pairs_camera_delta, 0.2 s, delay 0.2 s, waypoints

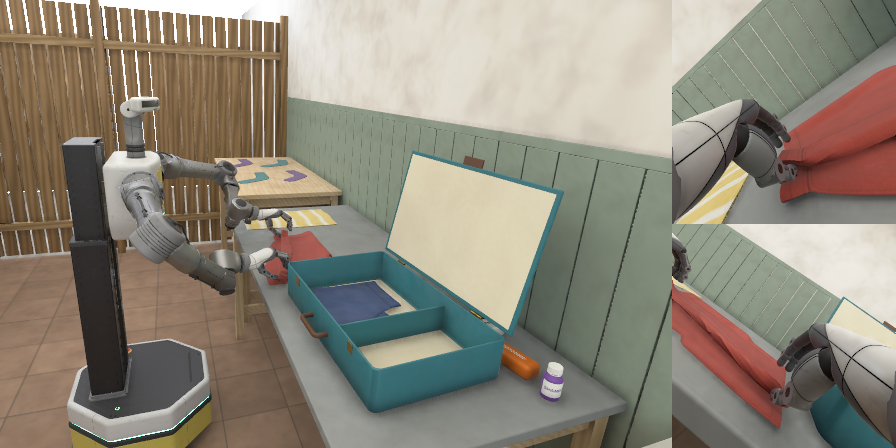R -201 168 1562, 52 62 59, 65 -74 20, 37, tips 14 24 135, 25 77 136, 6 77 135, -11 77 131. L -235 33 1981, 48 76 44, -81 57 -11, 36, tips 14 -24 134, 25 -77 135, 6 -77 135, -11 -77 131. Base. Camera 685, 5 -95 -30

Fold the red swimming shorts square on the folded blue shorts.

R: position x=-4 y=-1 z=-3 rotation rx=-0.3 ry=+0.7 rz=+0.3 grip=+1 thumb thumb_x=+0 thumb_y=+0 thumb_z=+0 index index_x=+0 index_y=+1 index_z=+0 middle middle_x=+0 middle_y=+0 middle_z=+0 ring ring_x=+0 ring_y=-1 ring_z=+0 | L: position x=-6 y=+0 z=-2 grip=-1 thumb thumb_x=+0 thumb_y=+0 thumb_z=+0 index index_x=+0 index_y=+0 index_z=+0 middle middle_x=+0 middle_y=-2 middle_z=+0 ring ring_x=+0 ring_y=+0 ring_z=+0 | base forward=+0 left=+0 turn_left=+0.0
